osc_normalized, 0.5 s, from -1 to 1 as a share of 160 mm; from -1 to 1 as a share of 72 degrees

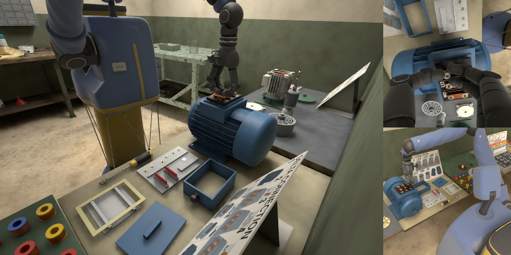R 697 135 273, 0 0 -100, -99 11 0, 5, tips 0 -16 159, 15 9 159, -15 15 160. Camera 1154 -418 534, -65 57 -51, 65 76 2

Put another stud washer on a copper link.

[0.002, -0.001, -0.022, 0.000, 0.000, 0.000, 1.00, 0.000, 0.000, 0.000, 0.000, 0.000, 0.000, 0.000, 0.000, 0.000]
